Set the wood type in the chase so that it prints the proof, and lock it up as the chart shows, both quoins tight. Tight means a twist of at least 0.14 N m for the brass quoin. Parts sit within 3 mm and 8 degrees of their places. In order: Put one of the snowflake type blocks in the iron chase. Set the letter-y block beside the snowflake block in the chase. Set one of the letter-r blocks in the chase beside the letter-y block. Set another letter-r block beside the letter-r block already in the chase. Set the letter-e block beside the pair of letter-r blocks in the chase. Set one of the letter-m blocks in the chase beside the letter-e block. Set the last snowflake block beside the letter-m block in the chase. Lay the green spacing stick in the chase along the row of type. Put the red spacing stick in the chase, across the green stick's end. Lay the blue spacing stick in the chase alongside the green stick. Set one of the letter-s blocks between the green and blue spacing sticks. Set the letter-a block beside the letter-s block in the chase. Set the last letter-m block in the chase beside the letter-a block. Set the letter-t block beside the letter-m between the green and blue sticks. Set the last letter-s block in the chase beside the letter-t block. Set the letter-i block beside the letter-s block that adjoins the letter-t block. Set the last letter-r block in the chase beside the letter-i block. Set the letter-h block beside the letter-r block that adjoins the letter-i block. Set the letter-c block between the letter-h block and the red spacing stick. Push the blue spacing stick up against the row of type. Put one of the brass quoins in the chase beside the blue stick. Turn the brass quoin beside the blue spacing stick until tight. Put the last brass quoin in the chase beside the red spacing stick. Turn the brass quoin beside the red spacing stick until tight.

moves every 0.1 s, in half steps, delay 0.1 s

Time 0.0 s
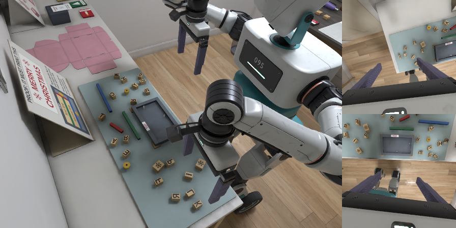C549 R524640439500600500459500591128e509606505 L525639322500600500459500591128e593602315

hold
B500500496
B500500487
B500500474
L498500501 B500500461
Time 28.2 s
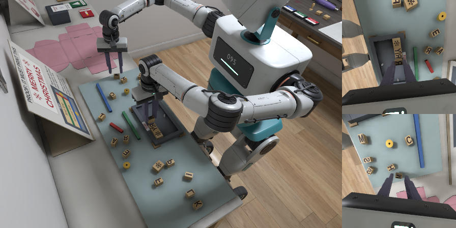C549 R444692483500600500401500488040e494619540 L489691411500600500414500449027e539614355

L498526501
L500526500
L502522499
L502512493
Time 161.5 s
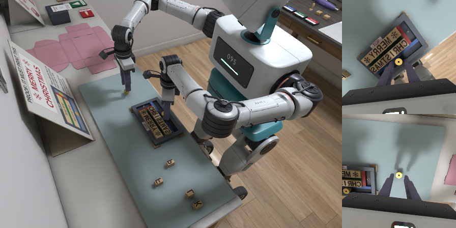C549 R460692458500600500456500590038e486620528 L506697422500600500503500600038e538620355

L495500507500400500500
L494500502500400500500
L494500502500400500500e499488506
L494500502500406500491
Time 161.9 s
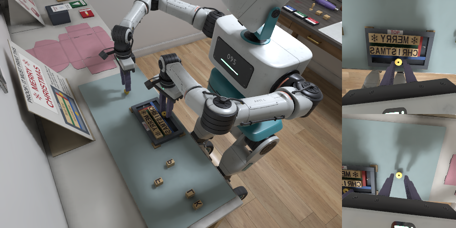C549 R460692458500600500456500590038e486620528 L505697423500600500426500567028e537619356

L498500501500438500500
L498500501501480502500
L501500502501534502500
L503500500500580500500
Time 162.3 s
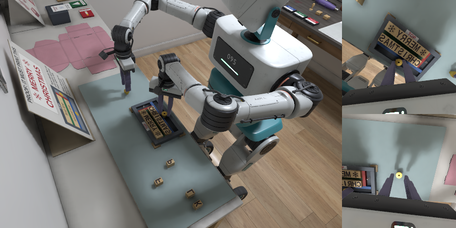C549 R460692458500600500456500590038e486620528 L505697424500600500404500527025e537617357

L503500498500598500500
L503500498502602499500
L503500498500602500500
L502500496500600500500
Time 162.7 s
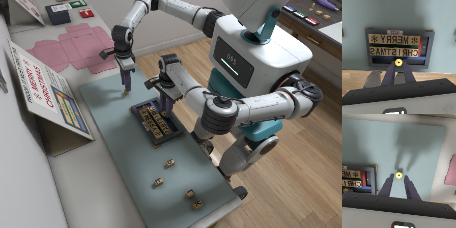C549 R460692458500600500456500590038e486620528 L505697423500600500434500575025e538619356

L502500496500600500500
L501500494500594500514
L502500496500562500503
L504500499500520500500
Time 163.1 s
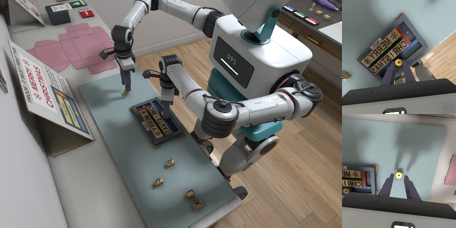C549 R460692458500600500456500590038e486620528 L506697422500600500513500599025e538621355

L504500502500466500500
L501500504500420500500e499486506
L498500507500402500500
L498500507500400500500
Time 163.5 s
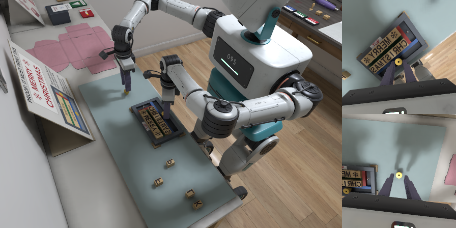C549 R460692458500600500456500590038e486620528 L506697422500600500493500600028e538620355

L495500504502400499500
L494500502502400499500
L494500502500400500500
L495500504500406500492
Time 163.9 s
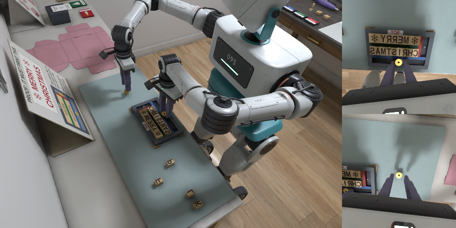C549 R460692458500600500456500590038e486620528 L505697423500600500426500567028e538618356

L497500502500438500500
L500500500500480500500
L502500499500534500500
L503500498500580500500
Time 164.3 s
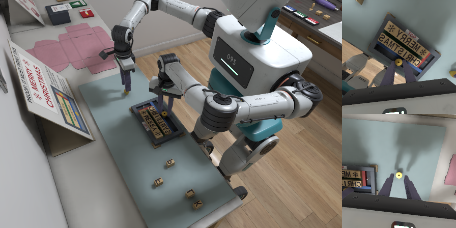C549 R460692458500600500456500590038e486620528 L505697424500600500404500527025e537617357

L503500498500598500500
L502500496500600500494
L502500496501600502500
L501500494501600502500
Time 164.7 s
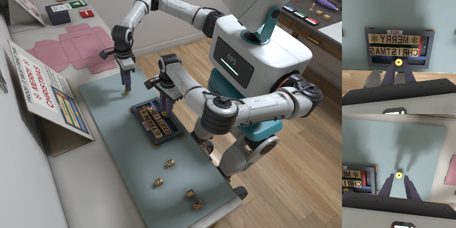C549 R460692458500600500456500590038e486620528 L506697423500600500442500581025e538619356

L499498496500600500500
L499498496500594500514
L502498496500562500503
L503498498500528500500
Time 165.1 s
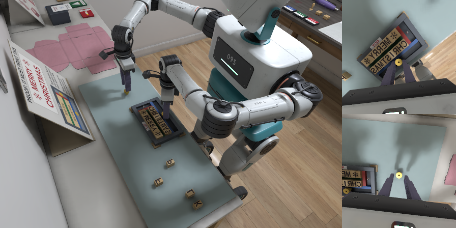C549 R460692458500600500456500590038e486620528 L506697422500600500513500599025e538621354

hold
hold
hold
hold
